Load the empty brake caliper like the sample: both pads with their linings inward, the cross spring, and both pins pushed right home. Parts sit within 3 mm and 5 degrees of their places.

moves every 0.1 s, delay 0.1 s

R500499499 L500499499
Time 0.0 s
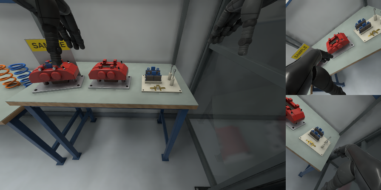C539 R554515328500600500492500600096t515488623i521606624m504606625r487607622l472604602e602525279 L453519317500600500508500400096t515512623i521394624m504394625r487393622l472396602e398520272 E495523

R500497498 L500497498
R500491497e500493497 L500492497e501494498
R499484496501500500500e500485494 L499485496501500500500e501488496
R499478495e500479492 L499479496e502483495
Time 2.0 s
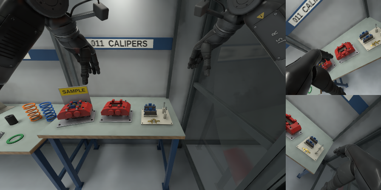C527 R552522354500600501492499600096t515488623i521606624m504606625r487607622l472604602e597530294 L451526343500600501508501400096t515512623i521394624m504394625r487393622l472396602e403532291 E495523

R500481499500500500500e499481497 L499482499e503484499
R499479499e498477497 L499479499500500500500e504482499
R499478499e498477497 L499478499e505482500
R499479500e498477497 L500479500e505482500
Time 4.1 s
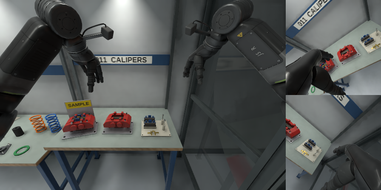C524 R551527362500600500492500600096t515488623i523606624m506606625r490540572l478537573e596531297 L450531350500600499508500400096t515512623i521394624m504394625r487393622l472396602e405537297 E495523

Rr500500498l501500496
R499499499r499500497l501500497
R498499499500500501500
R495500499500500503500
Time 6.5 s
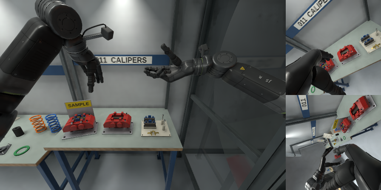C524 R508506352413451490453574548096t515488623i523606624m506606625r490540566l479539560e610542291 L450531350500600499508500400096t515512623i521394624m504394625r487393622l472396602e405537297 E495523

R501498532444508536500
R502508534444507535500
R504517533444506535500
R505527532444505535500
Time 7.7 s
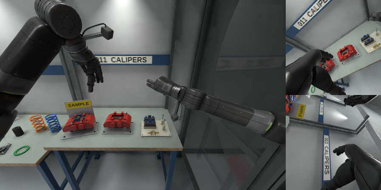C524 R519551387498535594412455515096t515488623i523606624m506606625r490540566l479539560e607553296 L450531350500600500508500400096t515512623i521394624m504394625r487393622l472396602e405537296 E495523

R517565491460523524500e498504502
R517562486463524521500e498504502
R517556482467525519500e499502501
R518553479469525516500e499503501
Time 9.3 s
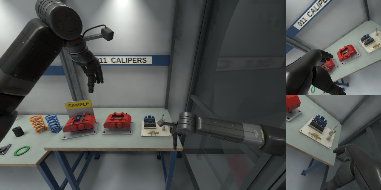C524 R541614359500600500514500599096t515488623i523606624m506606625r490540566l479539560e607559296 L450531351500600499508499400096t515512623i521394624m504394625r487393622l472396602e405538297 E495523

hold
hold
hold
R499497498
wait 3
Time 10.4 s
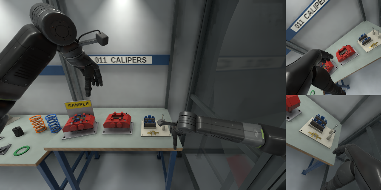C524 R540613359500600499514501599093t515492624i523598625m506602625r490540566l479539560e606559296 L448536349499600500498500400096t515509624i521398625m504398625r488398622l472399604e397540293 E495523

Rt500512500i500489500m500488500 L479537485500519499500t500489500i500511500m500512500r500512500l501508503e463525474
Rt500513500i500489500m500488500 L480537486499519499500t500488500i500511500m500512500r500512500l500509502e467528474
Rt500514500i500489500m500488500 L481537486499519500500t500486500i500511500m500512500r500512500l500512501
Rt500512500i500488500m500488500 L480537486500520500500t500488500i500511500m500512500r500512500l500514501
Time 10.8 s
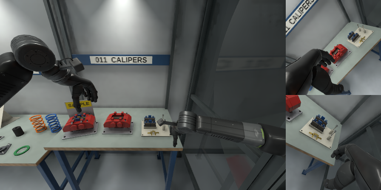C524 R540613359500600500514500599063t515507624i524583626m506587625r490540566l479539560e607559296 L440552344500600500471500404065t515493624i521414626m504413625r488413622l473410609e382550283 E495523

Rt500510500i500488500m500488500 L480537486500519500500t500490500i500512500m500512500r500512500l500513500
Rt500509500i500488500m501488500 L480537487500519500500t500491500i500512500m500512500r500512500l500512500e482529475
Rt500509500i500494500m501489500 L480536487500519500500t500491500i500512500m500511500r500510500l500510500
Rt500508500i500496500m500495500 L480536487500519500500t500491500i500506500m500505500r500505500l500505500
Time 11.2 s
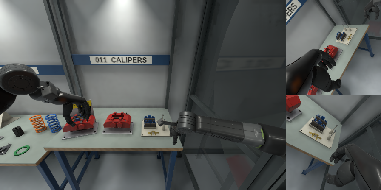C524 R540613359500600500514501599031t515522624i524567626m506570625r490540566l479539560e607559296 L430569338500600500443500418033t515478625i521430626m504430625r488430622l472429609e371564269 E495523

Rt500503500m500496500 L480536486500519500500t500497500i500504500m500504500r500503500l500503500
Rm500499500 L481537486500519500500t500496500
R501499499t500504499i500497499m500496499 L481537486500519500500t500496499i500504499m500503499
Rt500502500i500500499m500499500 L480537487500519500500t500498500i500501500m500501500
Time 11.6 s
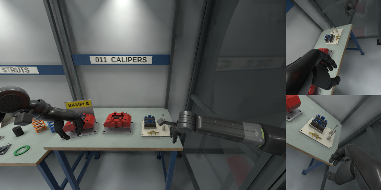C524 R540613359500600500514500599023t515527624i524564626m507565625r490540566l479539560e607559296 L422584333500600501424500435022t515472625i521436626m504436625r488435622l472433609e366571258 E495523

L480537487500519500500
Ri500501500 L482534487500518500500m500499500
Rm500501500 L489522491500512500500i500499500
L496508496500505500500
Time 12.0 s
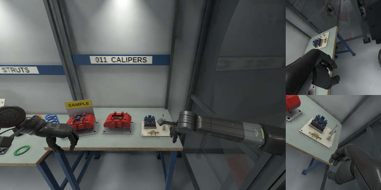C524 R541613359500600500514500599020t515529624i524564625m506564625r490540566l479539560e607559296 L414599328500600501410501457020t515471625i521436626m504436625r488435622l472433609e364574252 E495523

hold
hold
hold
hold
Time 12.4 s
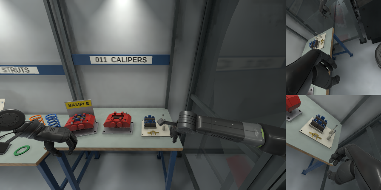C524 R541613359500600500514500599020t515529624i524564625m506564625r490540566l479539560e607559296 L414600328500600501409501459020t515471625i521436626m504436625r488435622l472433609e364574252 E495523

R501499499 L501498499
L501497498
hold
L501498499
hold
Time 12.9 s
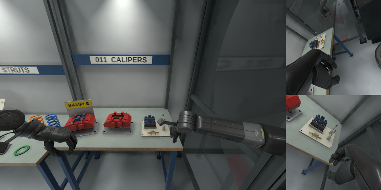C524 R541613359500600500514500599020t515529624i524564625m506564625r490540566l479539560e607559296 L414600328500600501409501459020t515471625i521436626m504436625r488435622l472433609e364574252 E495523

hold
hold
R501499499 B505500501
B513500503
B522500505
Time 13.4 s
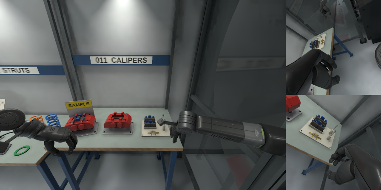C523 R541612359500600500514500599020t515529624i524564625m506564625r490540566l479539560e607559297 L414599328500600501409501459020t515471625i521436626m504436625r488435622l472433609e364574253 E495523

B530500506
B539500508
B545499509
B550499510
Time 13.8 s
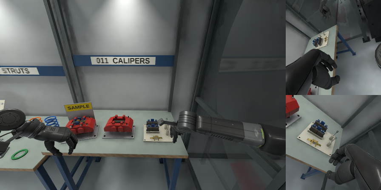C524 R541613359500600500514500599020t515529624i524564625m506564625r490540566l479539560e608559294 L414600328500600501409501459020t515471625i521436626m504436625r488435622l472433609e364574251 E495523

B555500511
B559500512
B561500513
B560500513
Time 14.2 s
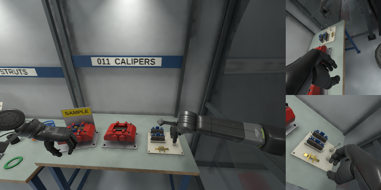C524 R541612359500600500514500599020t515529624i524564625m506564625r490540566l479539560e608559293 L414599328500600501409501459020t515471625i521436626m504436625r488435622l472433609e364574250 E495523

B559500512
B556500512
B553500511
B547499510
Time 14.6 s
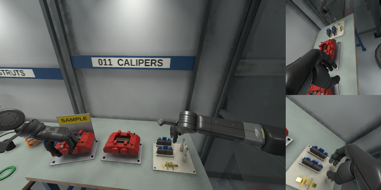C524 R541613359500600499514501599020t515529624i524564625m506564625r490540566l479539560e608559292 L414600327500600500409500459020t515471625i521436626m504436625r488435622l472433609e364574249 E495523

B541499509
B533500507
B525500505
B517500503
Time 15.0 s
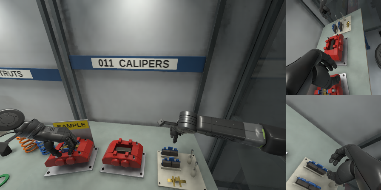C524 R541613358500600499514501599020t515529624i524564625m506565625r490540566l479539560e608558293 L414600327500600500409500459020t515471625i521436626m504436625r488435622l472433609e364574249 E495523

B508500502
hold
hold
hold
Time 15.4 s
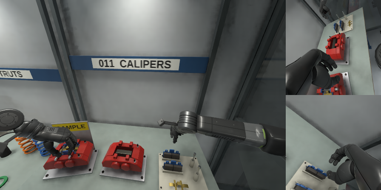C524 R541612358500600500514500599020t515529624i524564625m506565625r490540566l479539560e608558296 L414599327500600501409501459020t515471625i521436626m504436625r488435622l472433609e364574251 E495523

hold
hold
hold
hold
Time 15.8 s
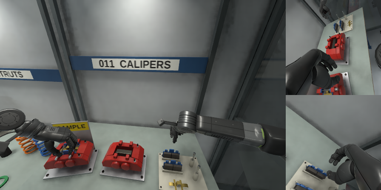C524 R541613359500600499514501599020t515529624i524564625m506565625r490540566l479539560e607559296 L414600328500600500409501459020t515471625i521436626m504436625r488435622l472433609e364574252 E495523

hold
E500501
E498515
E495541
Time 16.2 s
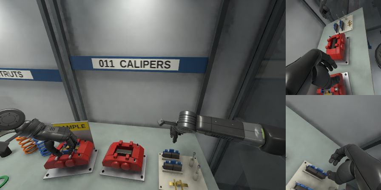C524 R541613359500600500514500599020t515529624i524564625m506565625r490540566l479539560e607559296 L414599328500600501409501459020t515471625i521436626m504436625r488435622l472433609e364574252 E495523

E491571
E488588
E489583
E492556
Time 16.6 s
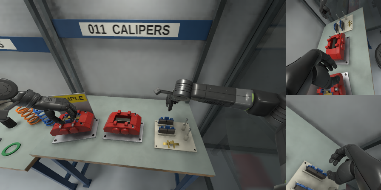C541 R535606363500600500509500600020t515529624i524564625m506565625r490540566l479539560e605552303 L410593326500600500411501455020t515471625i521436626m504436625r488435622l472433609e363568249 E493540

hold
hold
hold
hold
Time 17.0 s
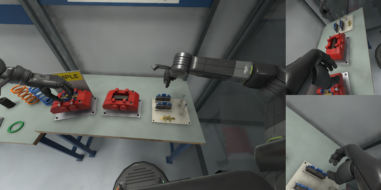C549 R532603365500600500507500600020t515529624i524564625m506565625r490540566l479539560e603549307 L408590326500600501412501453020t515471625i521436626m504436625r488435622l472433609e363565247 E492548

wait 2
R501513500
R501527502
R502535503
R502535503
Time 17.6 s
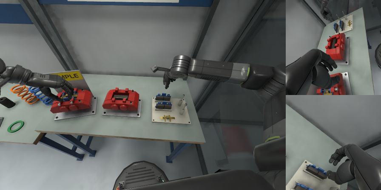C549 R532611366500600499507501600020t515529624i524564625m506565625r490540566l479539560e602554308 L408590326500600501412501453020t515471625i521436626m504436625r488435622l472433609e363565248 E492548

R502533502
R501532501e498511501
R501527500
R501522499t500503500i500499501m500497500
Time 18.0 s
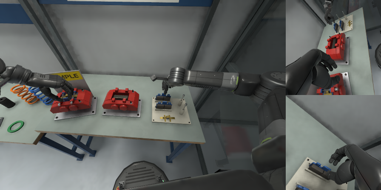C549 R533623367500600499507501600020t515529624i524564625m506565625r490540566l479539560e601558308 L408590326500600501412501453020t515471625i521436626m504436625r488435622l472433609e363565247 E492548

R501514499t500503499i499500500m500498499
R501506499t500509497i499497499m500496498r500501498l500500498
R501501500t500502500i500498500m500499500r500501500l500501500
Rt500506498i500496499m500497499r500500499l500500499
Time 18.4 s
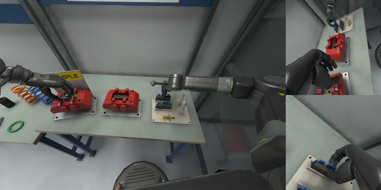C549 R533630367500600499507501600014t515533623i523563625m506562624r490540565l479539559e600561308 L408590326500600501412501453020t515471625i521436626m504436625r488435622l472433609e363565247 E492548

R500499499t501510497i500494498m499495498r500500497l501500498
Rt500498501i500499500m500499501r500500501l500500501
Rt500493502i501499501m500498502
Rt500495502i500504501m500503501l500500502
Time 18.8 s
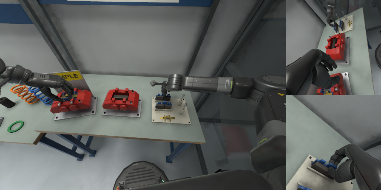C549 R533630367500600500507500600006t515538623i523559624m506559624r490540564l479539558e600561308 L408590326500600501412501453020t515471625i521436626m504436625r488435622l472433609e363565247 E492548

Rt501507498i499498499m500497498r500500499l501500499
Rt501517495i499494498m500494497r500500497l501500497
Rt499502501i500498501m500497501r500500501l501500500
Rt499493502i501502502m500503502r500500502l500500501
